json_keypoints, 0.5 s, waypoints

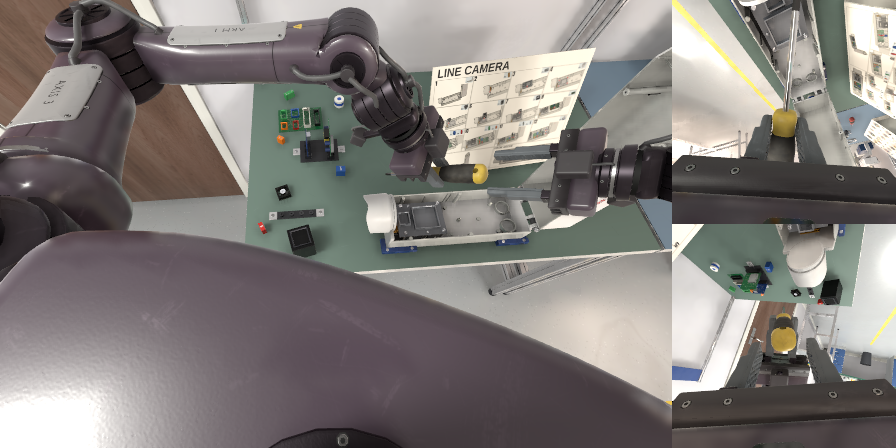R 449 -139 1205, 12 80 -59, -94 -11 -34, 50. L 463 -56 1146, 17 -60 -78, 98 0 21, 27. Base. Head 20 66. Camera 112 18 1600, 38 14 -91, 34 -94 0
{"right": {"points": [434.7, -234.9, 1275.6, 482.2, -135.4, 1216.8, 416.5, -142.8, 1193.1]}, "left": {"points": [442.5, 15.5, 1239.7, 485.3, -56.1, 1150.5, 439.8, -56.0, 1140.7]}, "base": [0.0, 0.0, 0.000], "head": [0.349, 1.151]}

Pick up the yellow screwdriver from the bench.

{"right": {"points": [442.2, -181.3, 1235.6, 490.2, -81.7, 1177.2, 424.5, -88.9, 1153.3]}, "left": {"points": [442.6, 16.2, 1240.0, 481.2, -55.6, 1149.9, 444.2, -55.5, 1141.9]}, "base": [0.1, -0.1, 0.000]}
